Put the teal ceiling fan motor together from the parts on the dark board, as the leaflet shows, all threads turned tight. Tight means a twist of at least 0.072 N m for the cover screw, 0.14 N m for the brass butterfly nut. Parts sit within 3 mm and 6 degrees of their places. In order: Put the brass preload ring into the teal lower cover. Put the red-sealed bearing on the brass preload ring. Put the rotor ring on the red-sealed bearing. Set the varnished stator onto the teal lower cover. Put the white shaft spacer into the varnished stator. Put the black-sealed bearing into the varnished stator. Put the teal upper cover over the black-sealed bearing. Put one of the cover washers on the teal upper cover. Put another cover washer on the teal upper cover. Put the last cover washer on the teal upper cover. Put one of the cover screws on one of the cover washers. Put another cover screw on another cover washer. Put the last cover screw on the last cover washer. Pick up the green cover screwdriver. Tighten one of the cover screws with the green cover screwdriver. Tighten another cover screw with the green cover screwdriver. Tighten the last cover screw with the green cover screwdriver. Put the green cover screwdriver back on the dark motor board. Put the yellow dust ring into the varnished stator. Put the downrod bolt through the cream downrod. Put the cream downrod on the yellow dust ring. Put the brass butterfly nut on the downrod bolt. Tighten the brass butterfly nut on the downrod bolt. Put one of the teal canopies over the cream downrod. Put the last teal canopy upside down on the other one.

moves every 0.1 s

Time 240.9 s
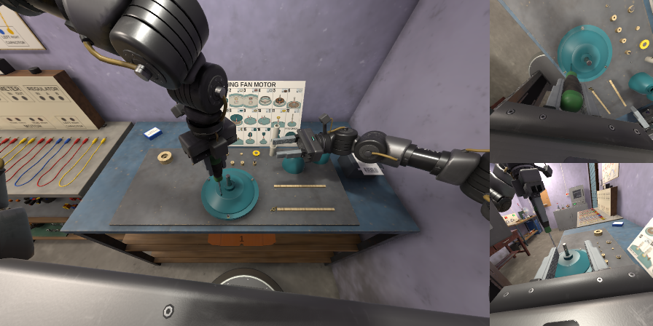C550 R523592344401506492492500600050e631567296 L482584316500600501570499571029e423491316 E506550

L518500474499435500500e521496499
L517503476500441500500e521498500
L512514482500456500500e520505506
L507524489500474500500
L502521496499489500500
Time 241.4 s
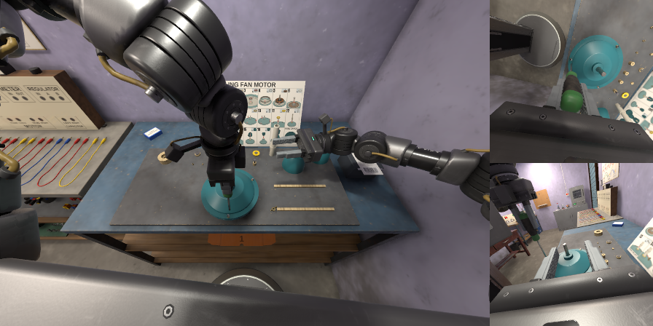C550 R523592345401506491491500600050e631567297 L488589306500600500494500600029e433492318 E506550

hold
hold
hold
L500499499
hold
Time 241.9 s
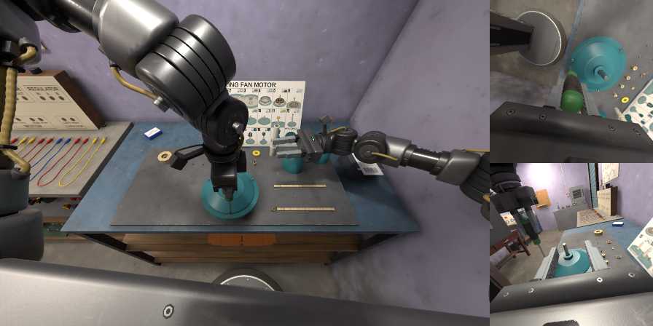C550 R523592345401506492492500600050e631567297 L489591306500600500491500600029e434494320 E506550

hold
hold
hold
hold
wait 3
L495505499
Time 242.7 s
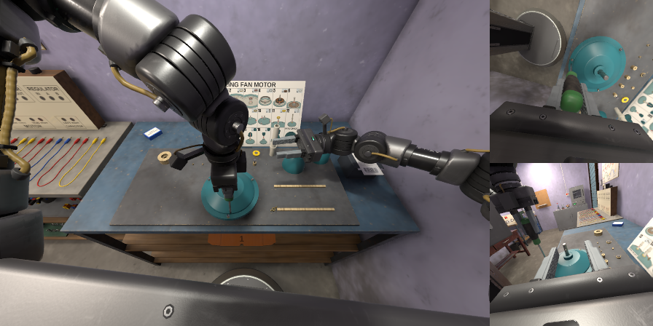C550 R523592344401506492492500600050e631567296 L489591306500600500491500600029e434494319 E506550

L491509498501500499500
L491511498
L495509499
L499506499
hold
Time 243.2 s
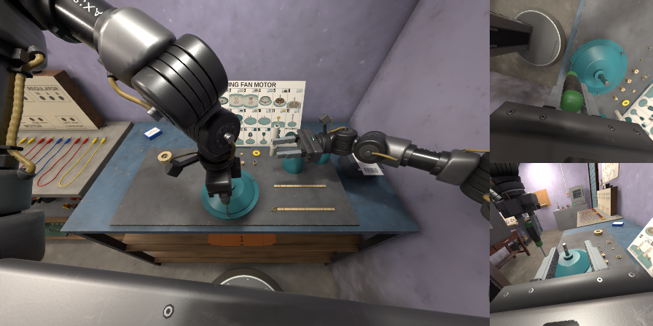C550 R523592344401506492492500600050e631567296 L486596306501600500491500600029e433496321 E506550

L500501500500500501500
hold
hold
hold
L500502500
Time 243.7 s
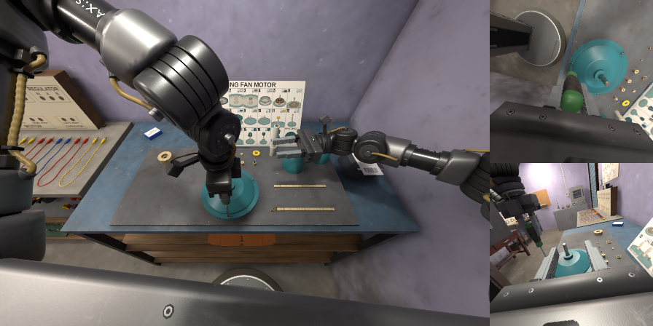C550 R523592344401506492492500600050e631567296 L486596306500600500491500600029e433497321 E506550

hold
hold
L499502500
hold
hold
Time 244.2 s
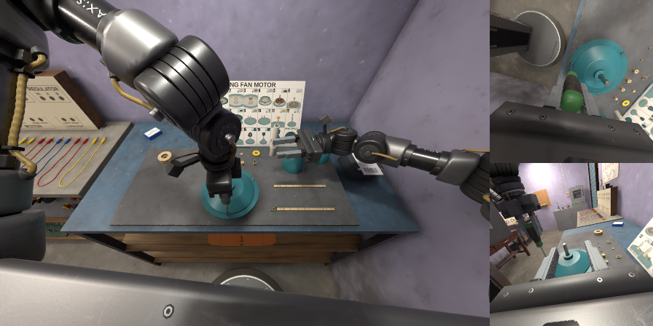C550 R523592344401506492492500600050e631567296 L486596306500600501491500600029e433497321 E506550

L499502499500523500500
L500502499500545500500e501501501
L499502498500559501500
L499502498500561501500
L499502498500563501500
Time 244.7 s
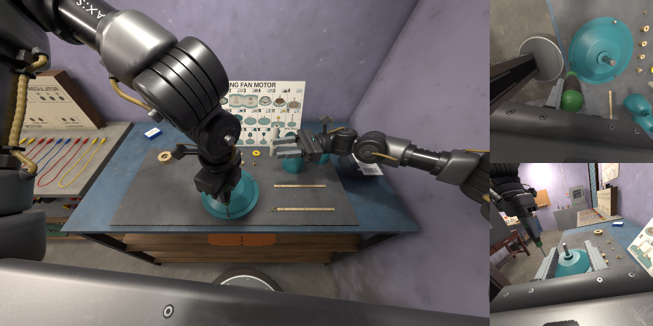C550 R523592345401506492492500600050e631567296 L486596305500600501555499584029e433497322 E506550

L498502499500562501500e500503501
L498502499500562500500
L497502499500562500500
L497502500500562500500e499502502
L498502500500563501500
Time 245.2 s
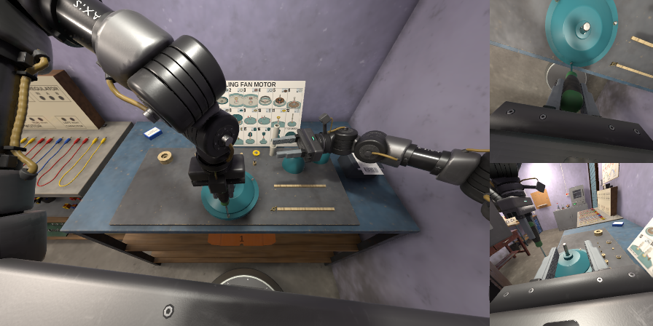C550 R523592345401506492492500600050e631567296 L485595305501600500600499497029e432498323 E506550

L498502501500562501500
L498502501500562501500
L498502501500562500500e498503501
L498502501500563500500
L498502501500562500500
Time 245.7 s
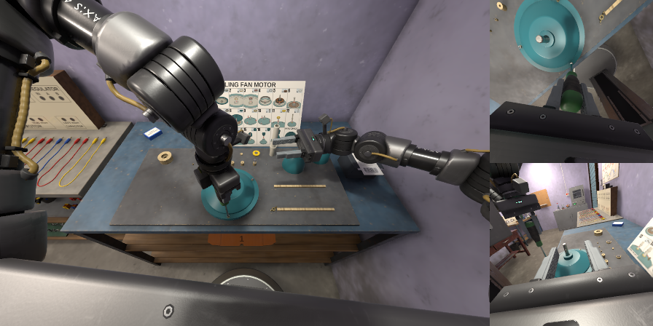C550 R523592344401506492492500600050e631567296 L485596305500600500549500413029e431499323 E506550

L499502502500562500500
L499502502500562500500e499503502
L500502502500562500500
L500502501500562500500
L500502501500562500500
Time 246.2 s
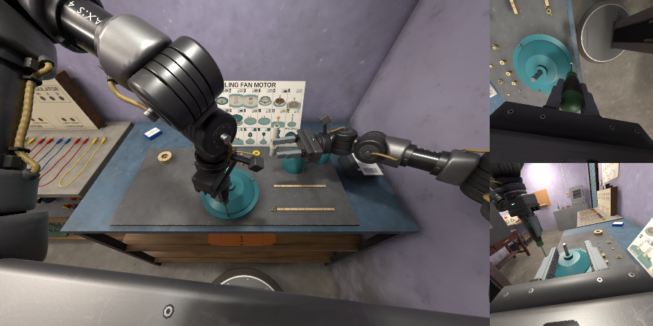C550 R523592345401506492492500600050e631567296 L484596306500600500451500413029e431501324 E506550

L501502501500562500500e501503501
L501502501500561500500
L501502501500562501500
L501502501500559500500
L501502500500540500500
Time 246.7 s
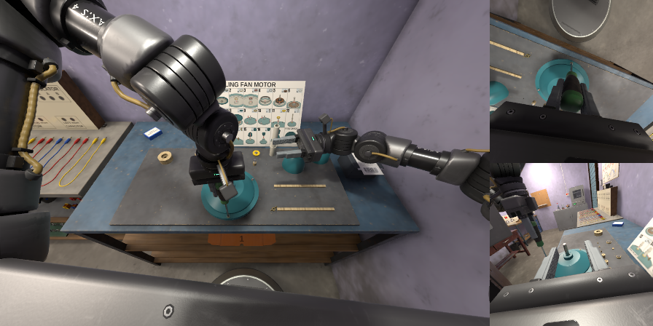C550 R523592345401506492492500600050e631567296 L485596306500600500400500496029e431502325 E506550

hold
hold
hold
L500498500500498500500
L500494501500493500500e499493496
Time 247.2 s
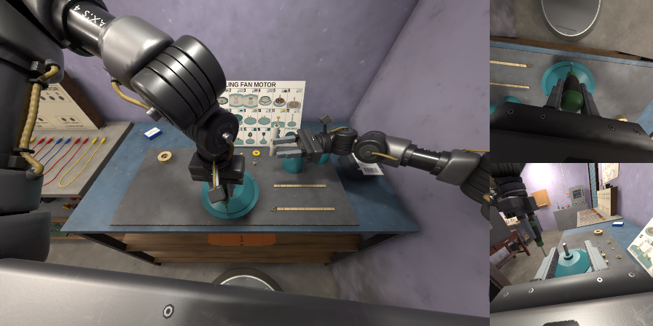C550 R523592345401506492492500600050e631567296 L485596306500600501401500511029e431502325 E506550

L499494501500473500500e498492495
L499496500500453500500e498494496
L498499498499439500500e499497498
L499499499499436500500
L499500499500435500500
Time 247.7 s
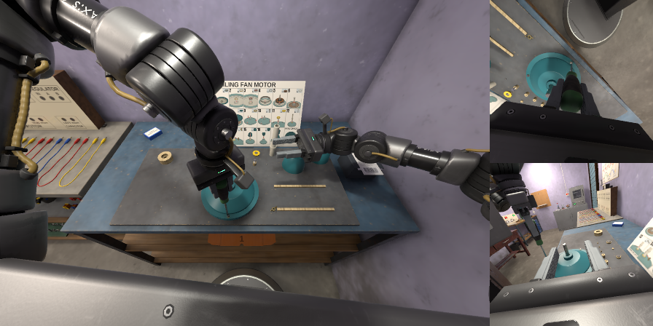C550 R523592344401506492492500600050e631567296 L485594306500600500414500449029e430500324 E506550

L499500498500436500500e500498498
L499500497500436500500
L499499498500436500500
L500500498500435500500e501496497
L501500498500436500500
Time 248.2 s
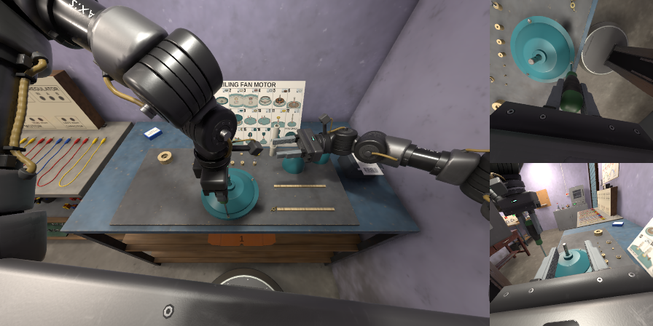C550 R523592344401506492492500600050e631567296 L484594305500600500514500401029e430499323 E506550

L501500498500436500500
L501499498500436500500
L501500499500435500500e503496498
L502500499500435500500
L502500500500435500500
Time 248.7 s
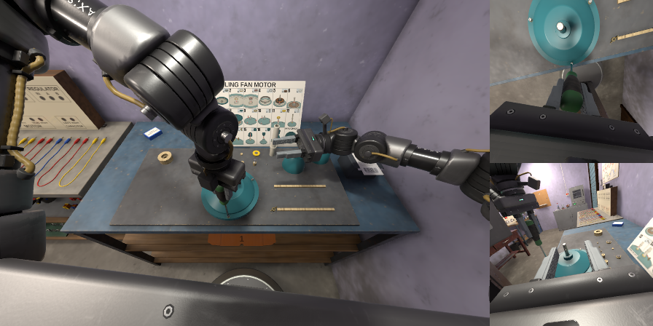C550 R523592344401506492492500600050e631567296 L485594305500600500594500465029e432498322 E506550

L502499500500435500500e503497497
L502499500500435500500
L501499500500436500500
L501500501500436500500e502498498
L501500502500436500500
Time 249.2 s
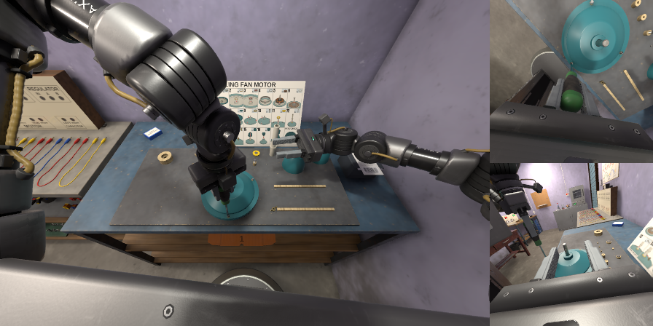C550 R523592344401506492492500600050e631567296 L486594305500600500575500566029e432497321 E506550

L501501502500435500500
L500502501500440500500e501500500
L500505501500459500500
L500506500500485500500
L500504499500520500500
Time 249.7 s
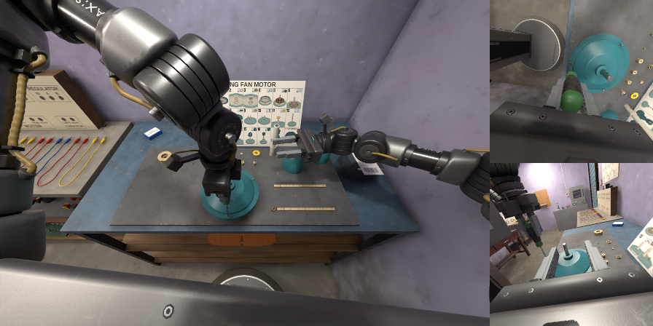C550 R523592344401506492492500600050e631567296 L486595306500600500507500600029e433497322 E506550

L499502499500547500500e501501501
L499502499500562500500
L499502499500565500500
L499502499500566500500
L498502499500566500500e499502501
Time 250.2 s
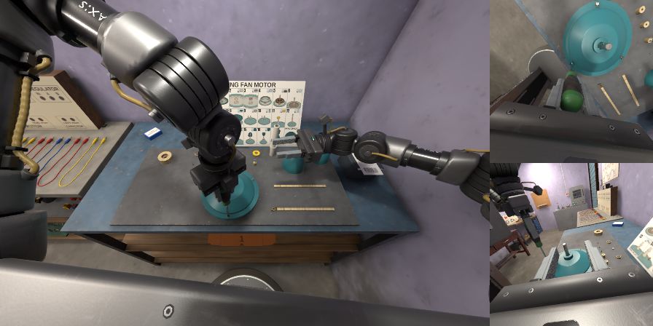C550 R523592345401506492492500600050e631567296 L486596305500600500583500556029e433498323 E506550

L498502499500567500500
L498502499500566500500
L498502500500566500500
L498502501500566500500e498503502
L498502501500567500500
